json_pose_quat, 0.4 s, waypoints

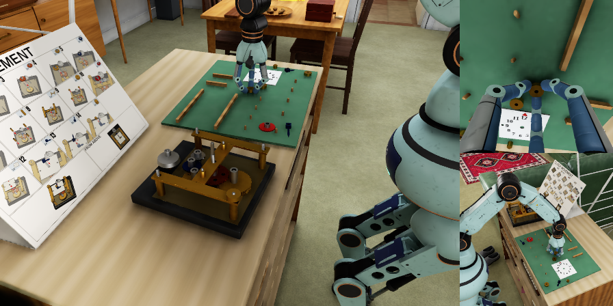R 476 -137 23, 0 1 -100, 95 -32 0, 20, tips 0 -18 146, 15 8 146, -16 10 146. Base. Camera 240 786 500, 25 -75 -61, -95 -31 -1
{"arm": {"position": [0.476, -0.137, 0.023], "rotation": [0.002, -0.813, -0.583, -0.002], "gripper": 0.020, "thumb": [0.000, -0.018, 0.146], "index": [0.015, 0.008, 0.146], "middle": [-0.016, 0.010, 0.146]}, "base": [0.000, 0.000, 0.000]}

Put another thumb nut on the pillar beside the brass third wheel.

{"arm": {"position": [0.478, -0.112, 0.055], "rotation": [0.002, -0.770, -0.638, -0.002], "gripper": 0.005, "thumb": [0.000, -0.010, 0.143], "index": [0.005, 0.003, 0.141], "middle": [-0.007, 0.004, 0.142]}}
